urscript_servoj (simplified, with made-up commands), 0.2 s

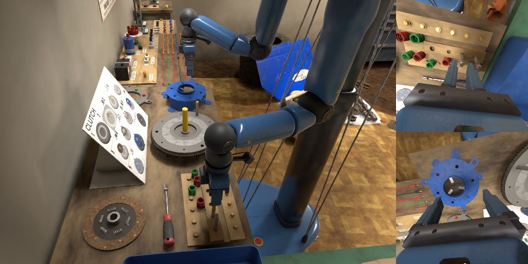R joints 22 -1 114 0 -113 -22, 394 -342 200, 0 0 -100, 0 100 0, 94. L joints 23 -6 105 0 -99 -21, 372 338 118, 0 0 -100, -3 100 0, 24. Torso joints 832. Base. Camera 478 809 742, -9 -78 -63, -99 10 1
right: servoj([0.3827, -0.0137, 1.9889, -0.0002, -1.9753, -0.3828])
right: rq_move(0)
left: servoj([0.3973, -0.1086, 1.8283, 0.0002, -1.7226, -0.3708])
left: rq_move(191)
set_torso([0.832])
set_base([0.000, 0.000, 0.0000])

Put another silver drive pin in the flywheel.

left: servoj([0.3963, -0.1095, 1.8038, -0.0002, -1.6966, -0.3698])
set_base([0.000, 0.000, -0.0001])
